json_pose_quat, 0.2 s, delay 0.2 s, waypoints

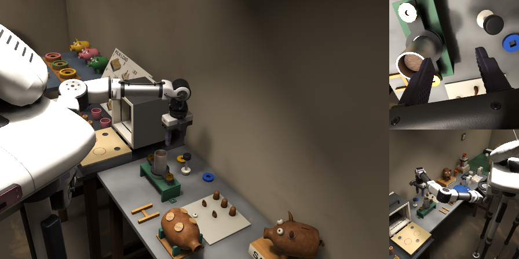R 796 -19 195, 1 6 -100, 93 -38 -1, 53. Base. Camera -212 -686 1012, 73 42 -53, 54 -83 8
{"arm": {"position": [0.796, -0.019, 0.195], "rotation": [0.020, -0.830, -0.557, -0.021], "gripper": 0.053}, "base": [0.000, 0.000, 0.000]}

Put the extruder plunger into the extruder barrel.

{"arm": {"position": [0.861, -0.037, 0.152], "rotation": [0.005, -0.830, -0.557, -0.003]}}
